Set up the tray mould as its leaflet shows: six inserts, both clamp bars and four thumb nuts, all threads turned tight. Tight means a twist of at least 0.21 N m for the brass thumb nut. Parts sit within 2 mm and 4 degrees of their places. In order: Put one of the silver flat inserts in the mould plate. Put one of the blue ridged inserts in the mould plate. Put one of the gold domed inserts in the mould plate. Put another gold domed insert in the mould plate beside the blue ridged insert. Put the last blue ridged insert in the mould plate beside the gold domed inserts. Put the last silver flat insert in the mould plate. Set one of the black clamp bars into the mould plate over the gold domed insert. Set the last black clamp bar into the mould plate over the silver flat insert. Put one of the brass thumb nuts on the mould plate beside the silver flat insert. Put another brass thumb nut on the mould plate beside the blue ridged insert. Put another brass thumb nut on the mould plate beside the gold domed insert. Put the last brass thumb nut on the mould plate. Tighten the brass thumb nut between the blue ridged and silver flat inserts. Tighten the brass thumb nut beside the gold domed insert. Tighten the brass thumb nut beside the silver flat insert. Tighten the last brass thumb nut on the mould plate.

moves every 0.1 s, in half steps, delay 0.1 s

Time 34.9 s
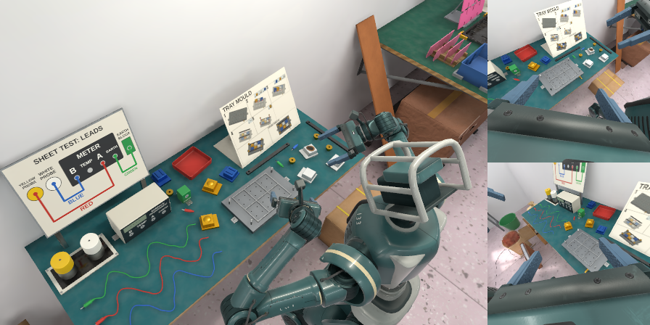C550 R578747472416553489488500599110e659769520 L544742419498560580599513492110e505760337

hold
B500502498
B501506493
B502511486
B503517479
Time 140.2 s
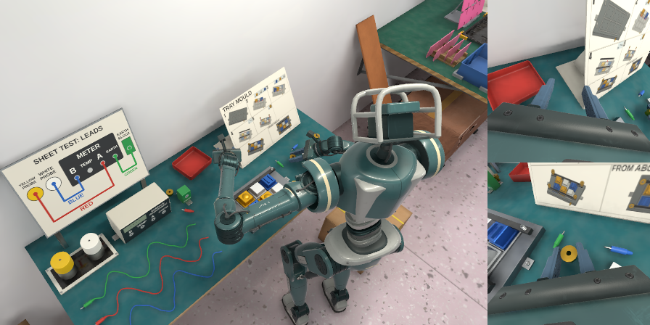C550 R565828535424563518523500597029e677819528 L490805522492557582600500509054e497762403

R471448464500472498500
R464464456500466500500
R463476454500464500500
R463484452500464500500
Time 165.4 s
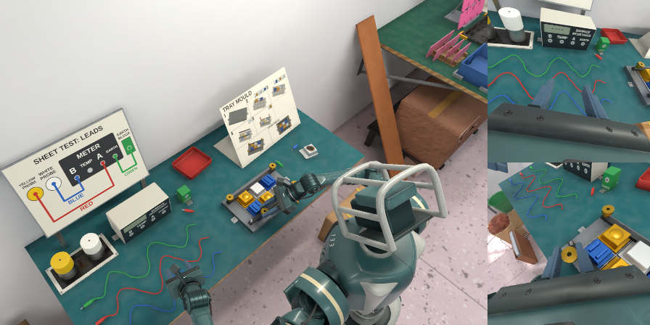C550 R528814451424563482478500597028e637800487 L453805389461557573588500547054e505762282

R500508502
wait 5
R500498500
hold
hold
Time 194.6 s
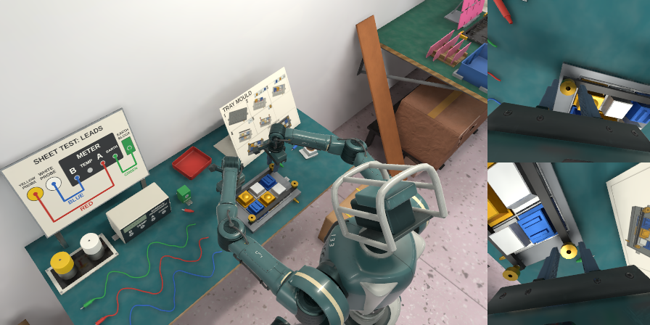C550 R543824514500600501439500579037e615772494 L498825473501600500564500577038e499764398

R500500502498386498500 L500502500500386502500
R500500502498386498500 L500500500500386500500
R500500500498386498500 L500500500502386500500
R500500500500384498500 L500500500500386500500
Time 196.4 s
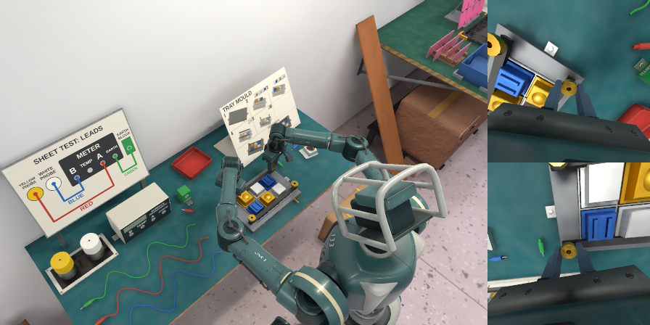C550 R543824515500600500436500423028e615769495 L498825473500600500411500545028e499764397

R500500500500566500500 L504500499500566500500
R500500500500600502500 L504500499498602498500
R500500500502612502500e500512498 L504500499498614498500
R500500500502614502500 L504500499500616500500
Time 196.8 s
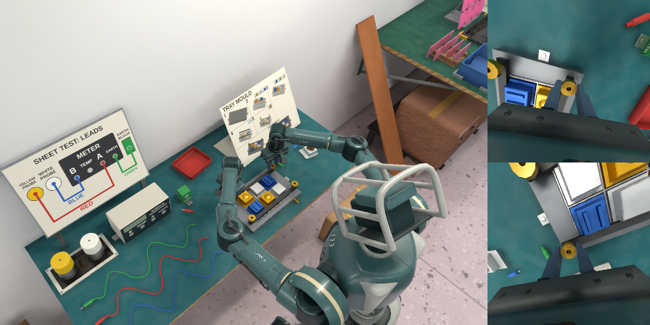C550 R543824515500600500411500455027e615770494 L498825473500600500436500577028e499764397

R500500500500614502500 L502500500500616500500
R500500500500614502500 L502500500500616500500
R500500500500614502500 L502500500498616500500
R500500500502614502500 L502500500498616500500
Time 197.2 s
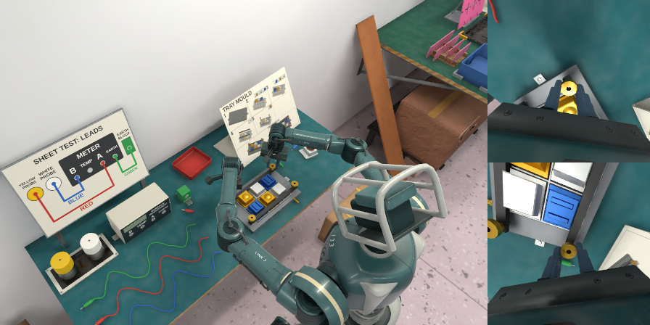C550 R543824515500600500407500536027e615772494 L498825473500600500515500599028e499764397

R500500500502614502500 L502500502498616500500
R500500500502614502500 L502500502500614500500
R500500500502614502500 L502500502500614500500
R500500500502616502500 L502500502500614500500
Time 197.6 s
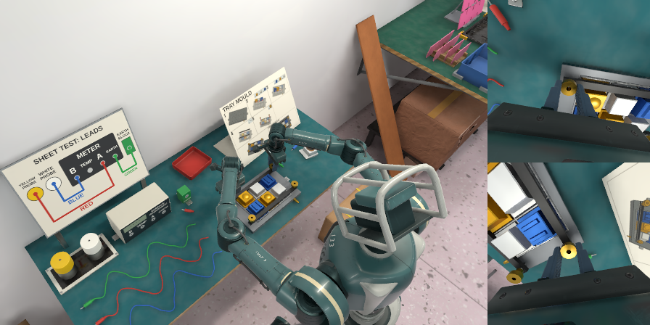C550 R543824515500600500464501593027e615773494 L498825472500600500583500555028e499764397

R500500500502616502500 L504500501500616498500
R500500500502614502500 L504500501500616498500
R500500500502614502500 L504500501500614500500
R500500500502614502500 L504500501500614500500
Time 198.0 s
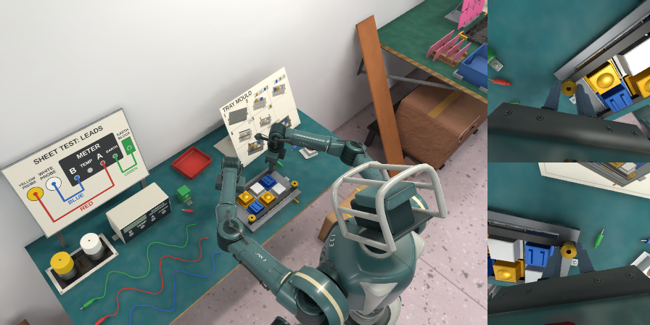C550 R543824515500600499546500589027e615775493 L498825472500600500597500475028e499764397

R500500500502614502500 L504500501498616498500
R498500500502614502500 L504500501498616498500
R498500498502614502500e497514494 L506500501500614498500
R498500498502614502500 L506500501500614498500
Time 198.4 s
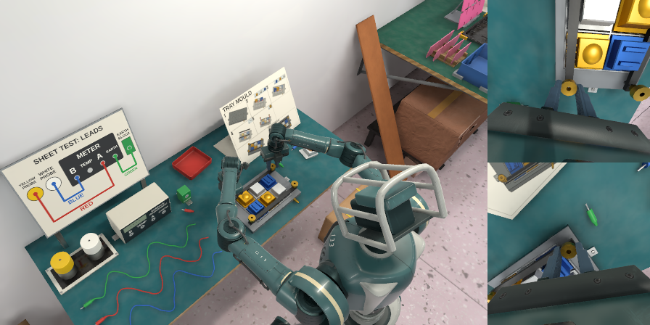C550 R543824515500600500597500526027e614776493 L498825473500600500546500411028e499764397

R498500498500614502500 L506500501500616498500
R498500498501614504500 L506500501498616498500
R498500498501616504500 L506500501498614498500
R498500498501616504500 L506500499498614498500
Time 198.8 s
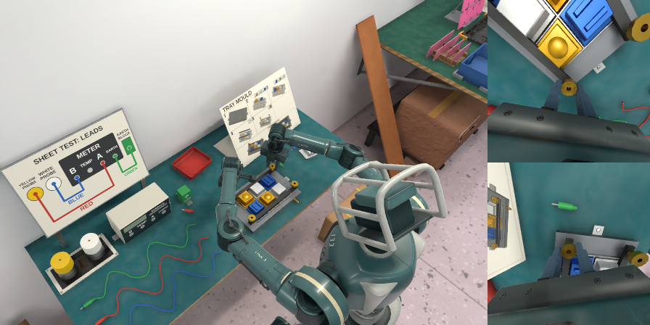C550 R543825515501600500584500446027e614779492 L497825473500600500465500406028e499764397

R498500498500614502500 L506500499498616500500
R498500498502592502500 L506500499498594500500
R498500498502548502500 L506500499498550498500
R498500498500514502500
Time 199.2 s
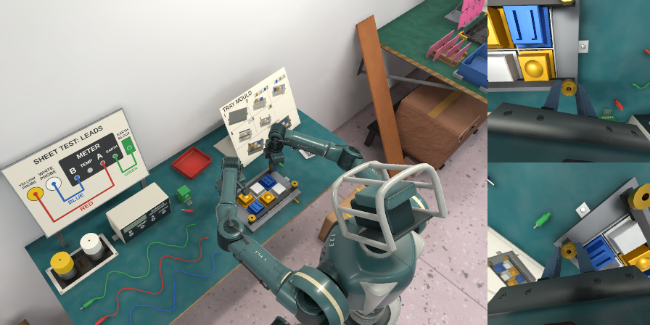C550 R543825515501600500521500402027e613781491 L498826473500600500409500458028e499764397

hold
hold
L500500500500500500500
hold
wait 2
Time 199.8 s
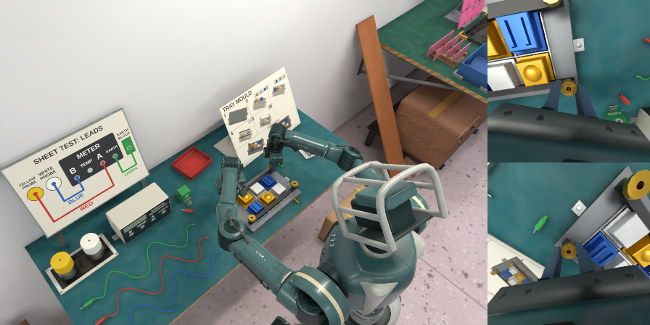C550 R543825515500600500514500401027e613781491 L498826473500600500406500465028e499764398

R498500498500500500510 L500500500500500500510
hold
hold
hold
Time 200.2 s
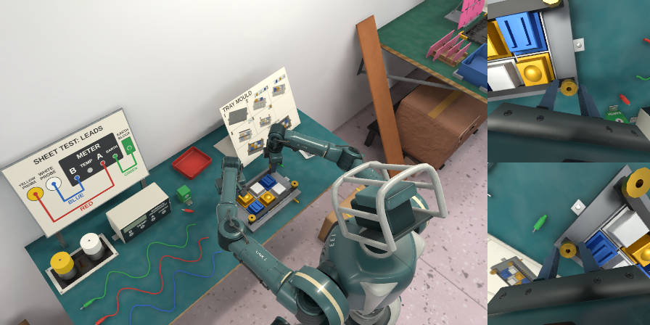C550 R543825515500600500514500401037e613781491 L498826473500600500406500465038e499764398

R502500500500486500500 L500500500500486500500
R500500500500446500500 L502500500500446500500
R500500502498412500500 L504500499500412500500
R500500502498396498500 L504500499500396500500
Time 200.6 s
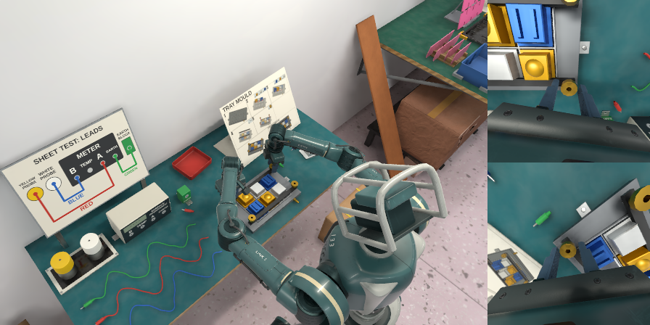C550 R543825514500600500538500408037e613781491 L498826473500600500418500442038e499764398

R500500500500392498500 L502500500502392500500
R500500500500392498500 L500500500502392500500
R500500500500394498500 L500500500500394500500
R500500502500394500500 L500500500500394500500
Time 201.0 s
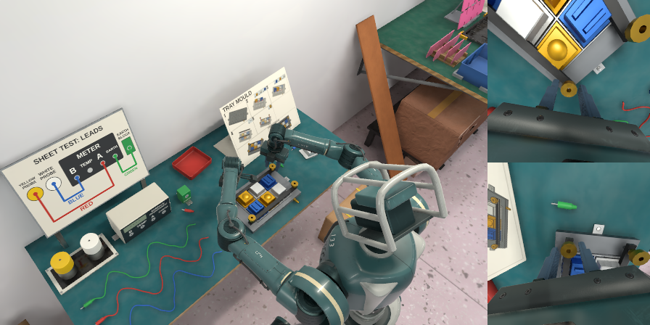C550 R543825515500600500592500462037e614778492 L498826473500600500483500402038e499764397

R500500500498392498500 L500500500500392500500
R502500500498394498500 L500500500502392500500
R500498500498394498500 L500500500502394500500
R500500502500394498500 L500500500500394500500
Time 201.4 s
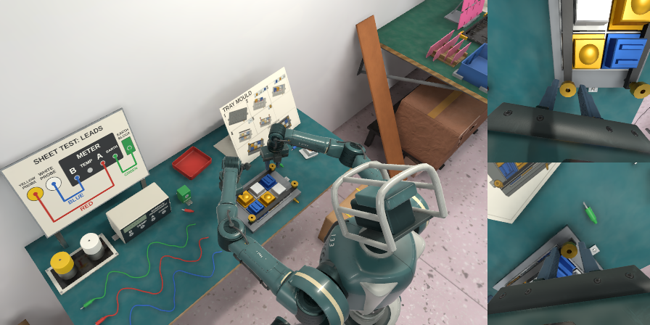C550 R543825515500600500593500538037e614776493 L498826473500600500557500418038e499764398

R500500500500392500500 L500500500500392500500
R500500500498392500500 L500500500500392500500
R500498500498394498500 L500500500500394500500
R500500500500394498500 L500500500500394500500
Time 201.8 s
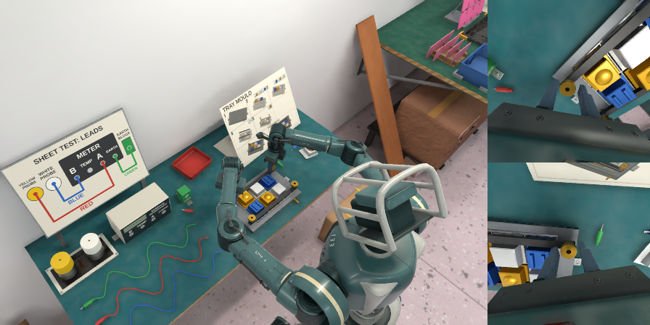C550 R543824515500600500539500592037e615774494 L498825473501600500598499483038e499764398

R500502500500392498500 L500500500500392502500
R502500500500392498500 L500500500500392502500
R500498500498392498500 L500500500500392500500
R500500500498394498500 L500500500500394500500
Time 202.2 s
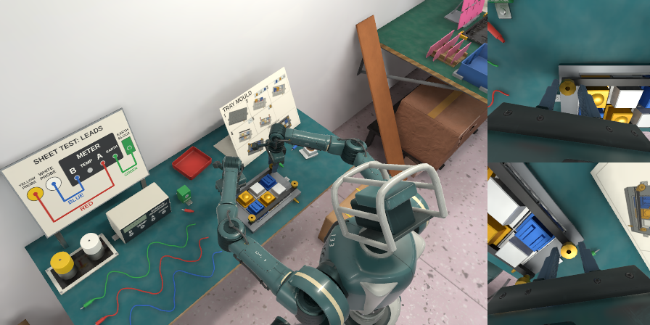C550 R543824515500600500462500592037e615773494 L498825473500600500582500557038e499764398

R500500500498394498500 L500502500500394500500
R500500500500392500500 L500500500500392500500
R500500502500392500500 L500500500500392500500
R500500502500394498500 L500500500500394502500
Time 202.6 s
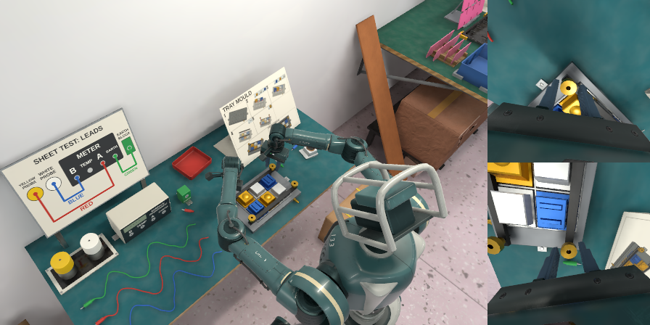C550 R543825515500600500408500538037e615771494 L498826473501600500517500599038e499765398

R500500500500406498500 L500500500500406502500
R500500500498446498500 L500500500500446500500
R500500500498482500500 L500500500500482500500
R500500500500498500500
